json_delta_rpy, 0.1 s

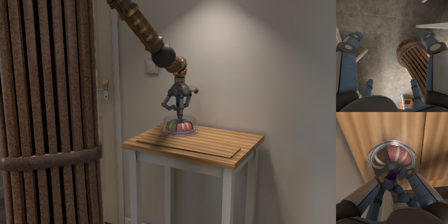R 391 -736 103, -1 0 -100, 20 98 0, 0, tips 0 27 140, 21 0 183, 0 35 126, -21 0 183. L 587 -20 270, 0 0 -100, 0 -100 0, 195, tips 0 110 179, 110 0 179, 0 -110 179, -110 0 179. Camera -1621 79 670, 91 -34 -25, -35 -94 0

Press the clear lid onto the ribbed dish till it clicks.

{}
